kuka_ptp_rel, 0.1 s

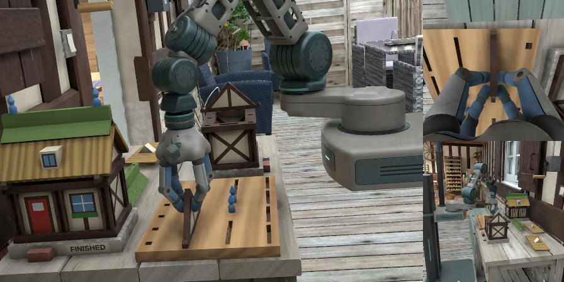R joints 28 -70 28 115 0 37 89, 471 163 83, 0 0 -100, 68 -73 0, 20, tips 0 -19 158, 19 0 158, 0 19 158, -19 0 158. Torso joints 585. Base. Camera 315 1115 460, 10 -96 -25, -99 -8 -10

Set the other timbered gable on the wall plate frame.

GRIP(1.8)
SET_thumb({thumb_x 0.0, thumb_y 2.5, thumb_z -1.5})
SET_index({index_x -4.3, index_y 0.0, index_z -2.8})
SET_middle({middle_x 0.0, middle_y -4.2, middle_z -2.4})
SET_ring({ring_x 4.0, ring_y 0.0, ring_z -2.4})
